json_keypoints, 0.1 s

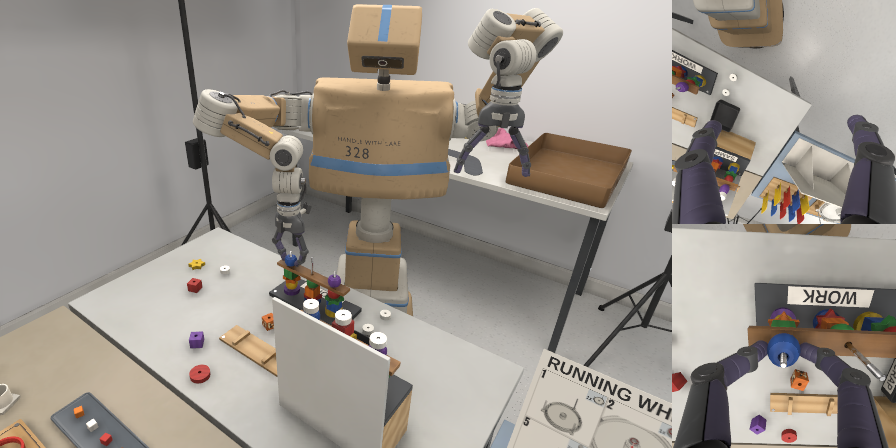R 324 -224 924, 0 0 -100, 51 86 0, 29, tips 0 -23 146, 0 22 146. L 376 250 1237, 3 0 -100, -1 100 0, 126, tips 0 75 146, 0 -74 147. Base. Camera 1358 -2 1630, -87 -8 -49, -10 99 1
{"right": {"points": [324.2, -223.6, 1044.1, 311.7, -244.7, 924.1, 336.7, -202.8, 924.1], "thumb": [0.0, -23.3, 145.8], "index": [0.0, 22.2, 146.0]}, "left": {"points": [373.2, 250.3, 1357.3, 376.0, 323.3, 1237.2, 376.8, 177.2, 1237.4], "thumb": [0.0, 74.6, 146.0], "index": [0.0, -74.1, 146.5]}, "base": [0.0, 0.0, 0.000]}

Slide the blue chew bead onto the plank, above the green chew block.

{"right": {"points": [324.1, -224.0, 1041.8, 315.5, -238.9, 921.8, 333.1, -209.3, 921.8], "thumb": [0.0, -14.8, 142.6], "index": [0.0, 9.2, 141.8]}, "left": {"points": [372.9, 250.1, 1357.4, 375.7, 323.2, 1237.4, 376.5, 177.1, 1237.4]}, "base": [0.0, -0.2, 0.000]}
